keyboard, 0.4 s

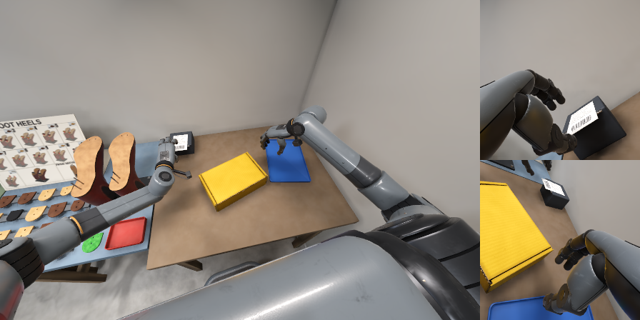R 140 519 473, 1 100 0, -83 1 56, 52, tips 17 13 124, 27 81 125, 6 82 125, -16 81 121. L -303 559 500, -14 71 69, 14 70 -70, 52, tips 17 -12 124, 27 -81 125, 6 -81 125, -16 -82 121. Base. Head -17 52. Camera 683, 0 78 62, 100 0 0

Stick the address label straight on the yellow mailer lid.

L> a9 f41 w46 q1
